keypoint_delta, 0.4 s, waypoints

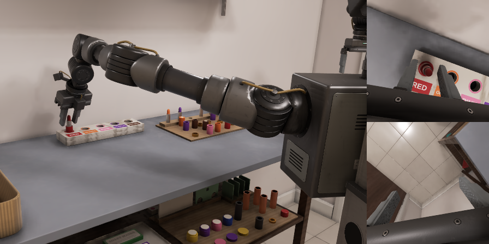R 688 197 1475, 0 100 0, -98 0 -17, 110. L -380 389 1251, -30 91 27, 67 0 74, 38. Base. Camera 460, 1 29 96, 100 -5 0

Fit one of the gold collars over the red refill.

R500500500 L501493499500500500500500500 B500500500
